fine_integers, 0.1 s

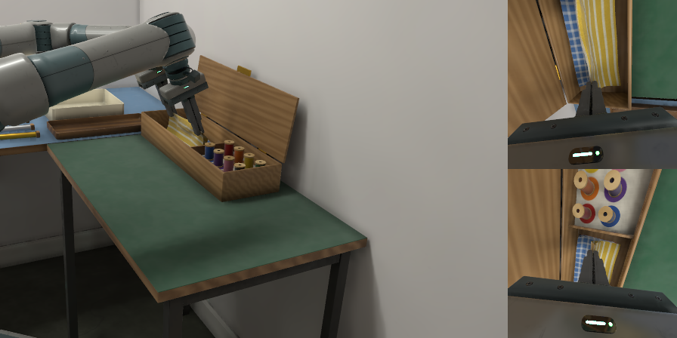R 724 144 850, 37 -1 -93, -93 1 -37, 2. L 725 338 851, 37 -1 -93, -93 1 -37, 2. Base. Camera -29 -1290 1382, 52 77 -37, 84 -53 8
72401,14422,85043,-20047,20289,-3964,189,72516,33761,85137,-20026,20238,-3962,192,0,0,0

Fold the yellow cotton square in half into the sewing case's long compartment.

73534,14369,83977,-20026,20262,-3980,289,73724,33772,84038,-20014,20219,-3976,294,1,-1,4
